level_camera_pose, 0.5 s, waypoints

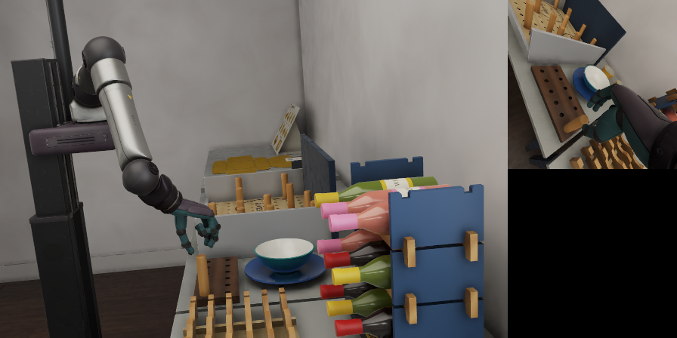R -163 410 1216, 8 99 7, 78 -11 61, 35, tips 15 22 124, 24 72 126, 6 72 125, -10 40 66, -21 39 60. Base. Camera 556, -2 19 98, 100 8 0
R459603554508599507578489561035t500500500i500500500m500500500r500500500l500500500 B500500500

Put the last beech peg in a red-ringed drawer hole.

R459612554508599506578490561034r500500499
